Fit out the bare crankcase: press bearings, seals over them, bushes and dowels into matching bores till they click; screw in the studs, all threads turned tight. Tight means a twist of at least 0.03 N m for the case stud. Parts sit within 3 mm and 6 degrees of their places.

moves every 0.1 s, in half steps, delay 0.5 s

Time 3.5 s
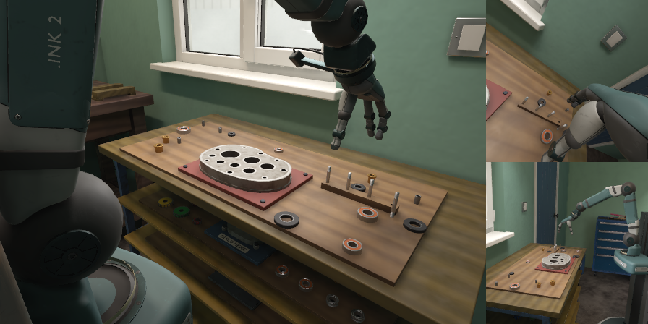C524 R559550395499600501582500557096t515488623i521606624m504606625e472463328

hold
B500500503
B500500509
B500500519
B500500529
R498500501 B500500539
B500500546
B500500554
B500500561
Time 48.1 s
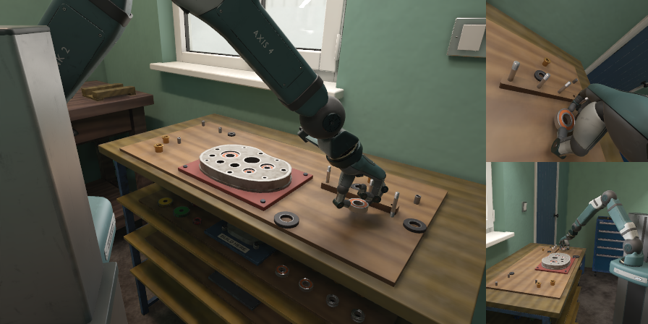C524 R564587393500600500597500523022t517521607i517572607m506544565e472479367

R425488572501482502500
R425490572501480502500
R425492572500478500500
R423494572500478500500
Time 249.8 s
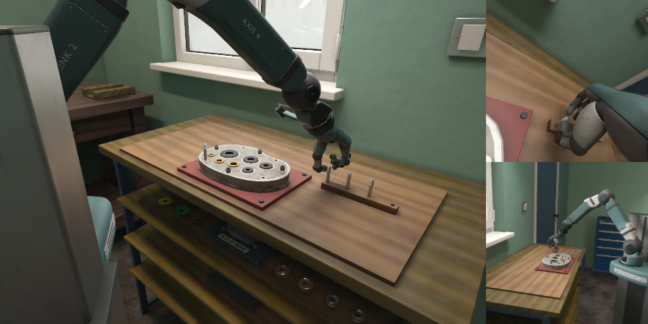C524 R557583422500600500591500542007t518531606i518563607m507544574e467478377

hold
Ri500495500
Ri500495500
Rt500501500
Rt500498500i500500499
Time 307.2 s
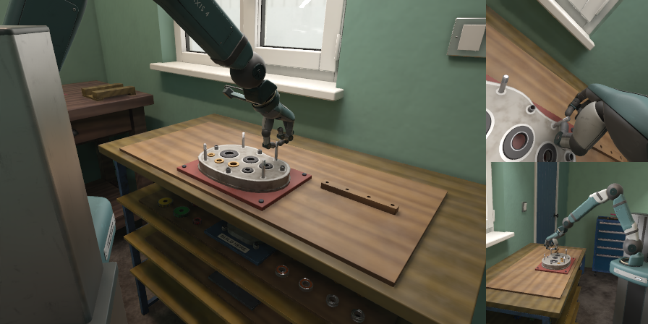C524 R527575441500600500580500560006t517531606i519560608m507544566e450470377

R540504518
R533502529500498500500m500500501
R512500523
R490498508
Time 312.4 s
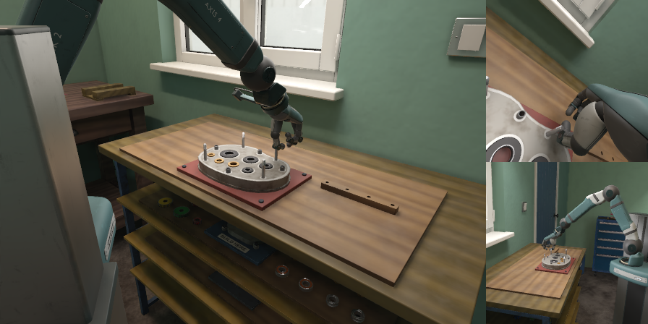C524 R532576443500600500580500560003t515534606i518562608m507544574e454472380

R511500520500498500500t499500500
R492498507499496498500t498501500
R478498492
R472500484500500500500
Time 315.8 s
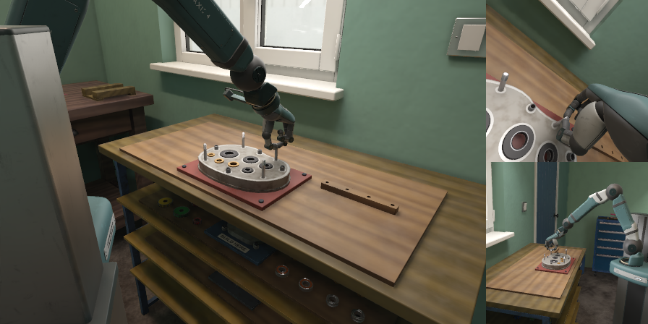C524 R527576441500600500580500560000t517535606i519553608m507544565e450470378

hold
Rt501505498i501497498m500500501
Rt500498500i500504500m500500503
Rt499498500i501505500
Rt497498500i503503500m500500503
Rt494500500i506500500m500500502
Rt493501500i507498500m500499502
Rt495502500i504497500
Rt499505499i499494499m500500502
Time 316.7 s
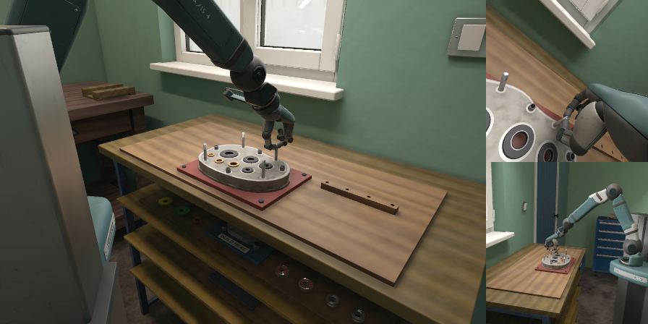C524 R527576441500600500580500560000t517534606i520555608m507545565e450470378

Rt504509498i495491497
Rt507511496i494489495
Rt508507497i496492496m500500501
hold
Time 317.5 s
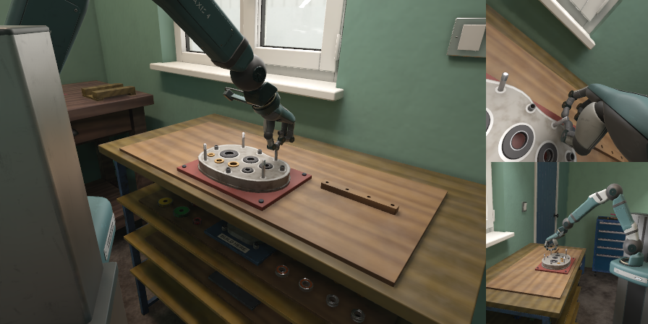C524 R527576441500600500580500560000t511537606i524552608m507545569e450470378

hold
Rt508509494i501492495
Rm500500501
Rt506498500i500502500
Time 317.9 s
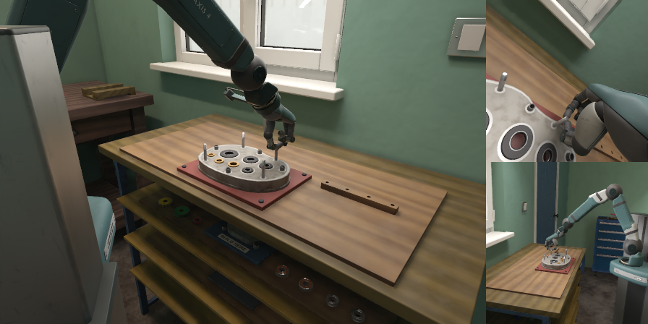C524 R527576441500600500580500560000t512536607i519552608m507544570e450470378

Rt506497500i499505500
Rt505497499i499506500
Rt500498499i501504500
Rt495500500i505501500
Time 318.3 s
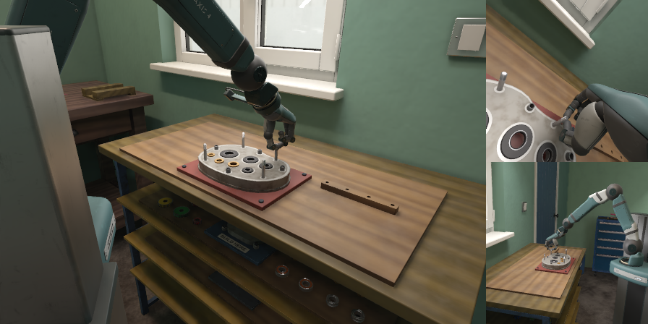C524 R528576440500600500580500560000t513536606i519552608m507544570e451470378

Rt492501500i508498500
Rt492502500i507497500
Rt496503499i502495499
Rt502507498i497492497
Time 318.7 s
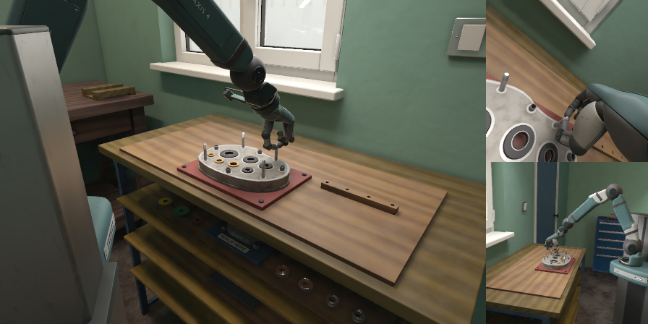C524 R527576441500600500580500560002t519533606i518557608m507544570e450470378

Rt506510497i494489495
Rt508508498
hold
hold
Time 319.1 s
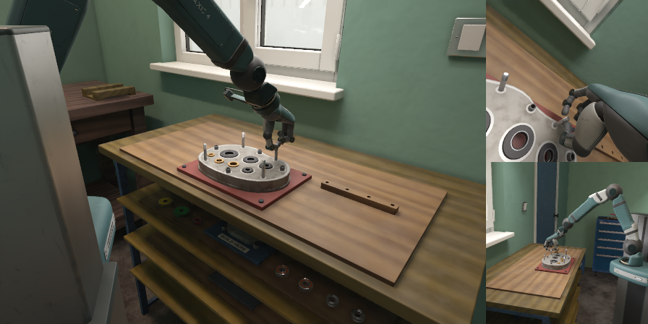C524 R527576441500600500580500560001t511534606i526556608m507544570e450470378

Rt507508496
Rt508508496i496492495
Rt508508495
Ri497492494
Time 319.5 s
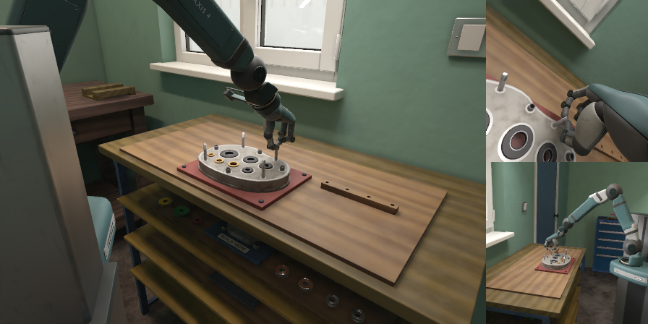C524 R527576441500600500580500560000t512537606i525551608m507544570e450470378

Rt509509495i500492495
hold
Rt507509496i502492495
Rt506504497i501497497
Rt507499499i500503499
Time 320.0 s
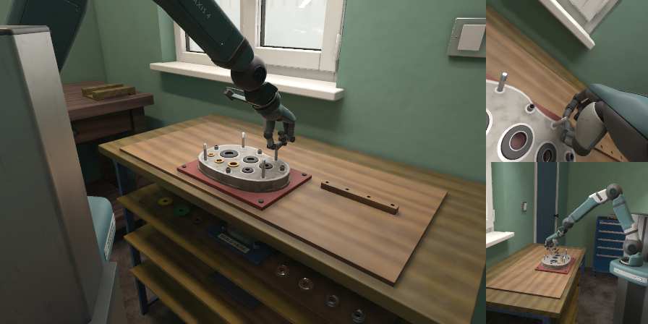C524 R528576441500600500580500560000t512536606i519552608m507544570e450470378

Rt507496500i499506500
Rt505497500
Ri500503500
Rt499500500i501501500
Rt498500500
Rt499500500i499500500
Ri499502500m500499502
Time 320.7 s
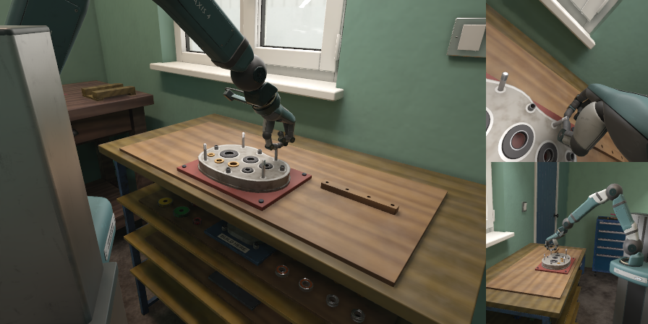C524 R527576441500600500580500560000t517535606i519555607m507544571e450470378

Ri499503500m499499504
Rt500499500i500504500
Rt499488502i498515500
Rt497483502i497519501
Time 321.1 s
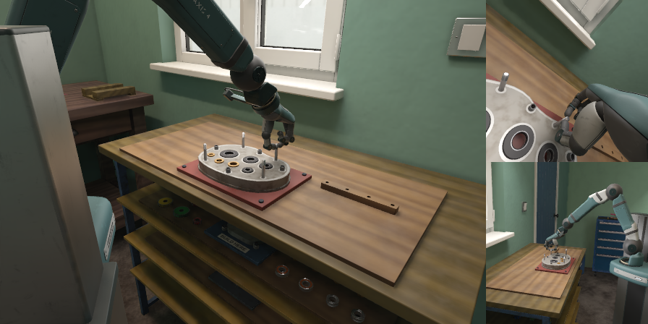C524 R527576441500600500580500560003t518533606i519558608m507544571e450470378

hold
Rt499491501
hold
hold
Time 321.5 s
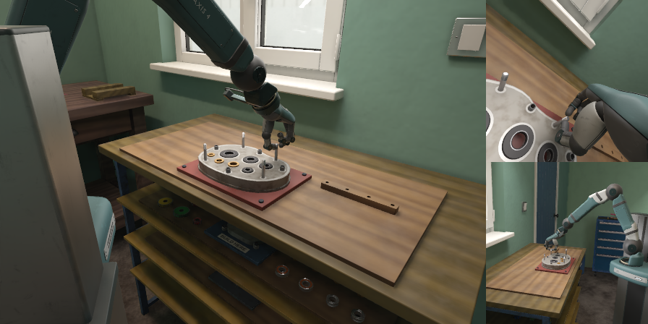C524 R527576441500600500580500560005t518532606i518561608m506543574e450470378

hold
hold
R500498500
R500494500
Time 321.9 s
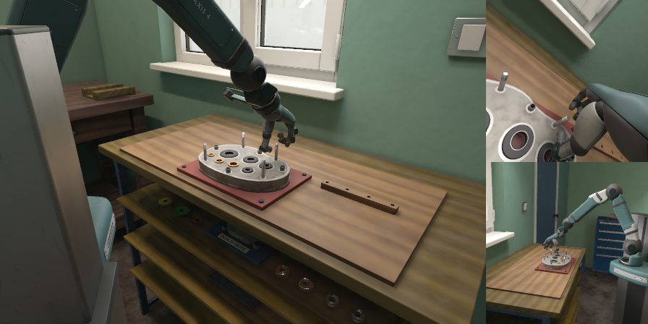C524 R527576441500600500580500560031t516515608i516579609m506543574e450470378

R500484500
R499476498
R492468494
R483460487
R464450474
R447438463
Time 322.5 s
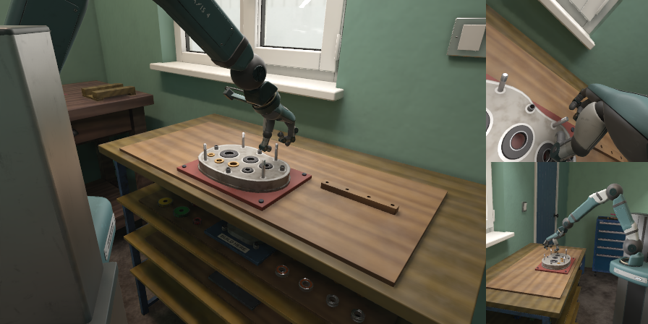C524 R527575441500600500580500560032t516515609i516579609m506543574e450470377

R436436454
R433440451
R439452457
R448462465
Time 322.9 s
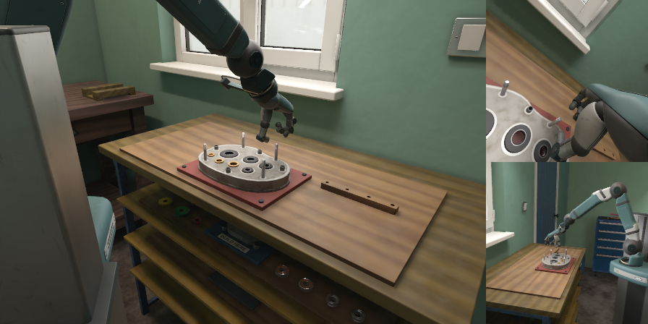C524 R525567439500600500580500560032t516515609i516579609m506543574e446468374

R464478474
R477492482
R489498493
hold
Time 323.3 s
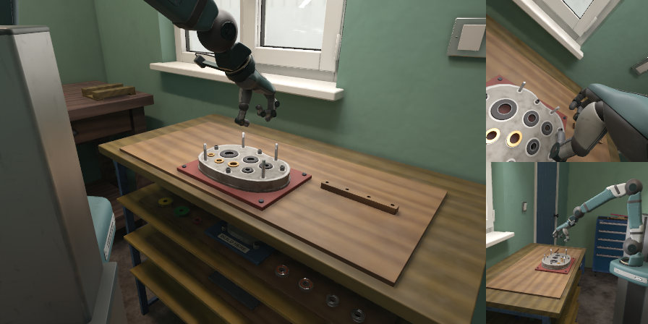C524 R511554429501600501580499560032t516515609i516579609m506543574e429463362

R500500500
R500500500
hold
hold
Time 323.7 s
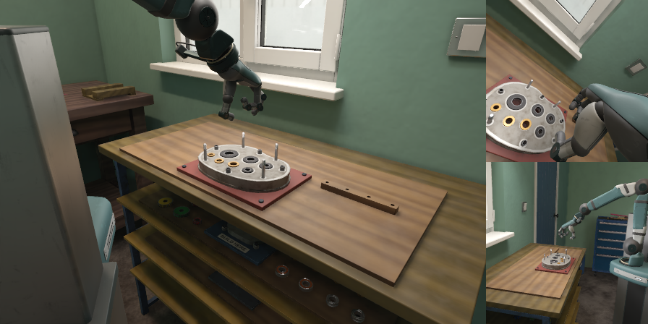C524 R504550423500600500580500560032t516515609i516579609m506543574e419462354

hold
hold
hold
hold
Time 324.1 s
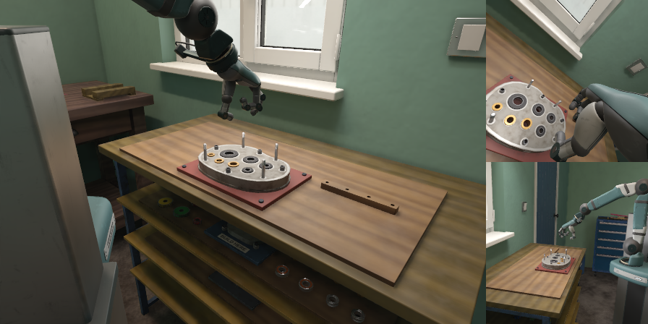C524 R504550423500600500580500560032t516515609i516579609m506543574e419462354

hold
hold
hold
hold
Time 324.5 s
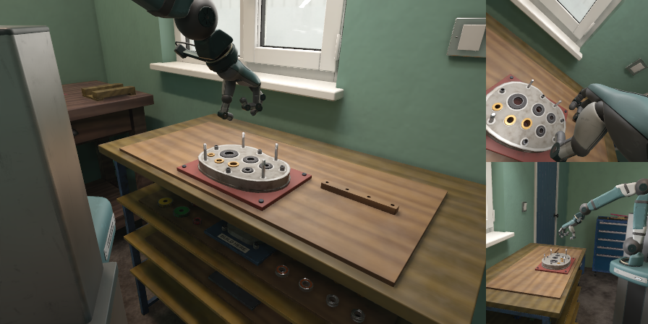C524 R504550423500600500580500560032t516515609i516579609m506543574e419462354

done
